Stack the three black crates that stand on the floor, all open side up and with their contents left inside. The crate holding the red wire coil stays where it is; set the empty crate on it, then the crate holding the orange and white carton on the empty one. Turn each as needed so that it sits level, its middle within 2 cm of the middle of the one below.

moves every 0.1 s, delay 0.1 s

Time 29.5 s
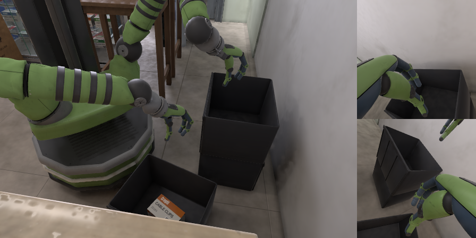C543 R495651386504600498587498549043t515512647i523570644m506570644e384568352 L547617425517598508415519451043t515488646i523429643m506430644e496535498

R473531447504487504500 L454526476494487502500
R473533448503487504500 L455531477494487501500
R474535450503486504500 L456537477494487501500
R475537453503487504500 L458543478495487501500
R478538457503487504500 L461549480495488501500
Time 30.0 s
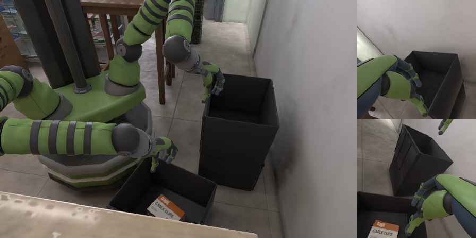C543 R483664364499600504576499565043t515512647i523570644m506570644e374590337 L528628415514599502426512434043t515488646i523429643m506430644e504541485

R480539460503488504500 L465552482495489501500e522529459
R482538464502489503500 L469556484495490500500e521532460
R484537469502490503500 L472558486495491500500e520535459
R486536474501491503500 L476561488496491500500
R489534477501492503500 L479562490496492500500
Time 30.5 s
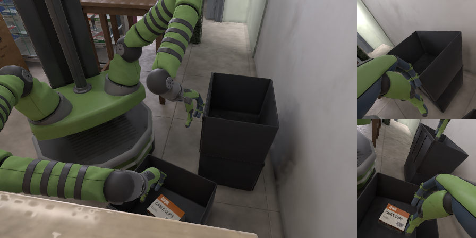C543 R473683346492599508562499578043t515512647i523570644m506570644e374610332 L512654406514599497439506421043t515488646i523429643m506430644e514556464

R491533481501493503500 L483563492497493500500
R492532484501493503500 L485564493497494500500e513542465
R494532488500493502500 L488564495497494500500e512545468
R495530490500494502500 L490565496497494500500e512547470
R496528493500495502500 L493563497497495500500e509546472
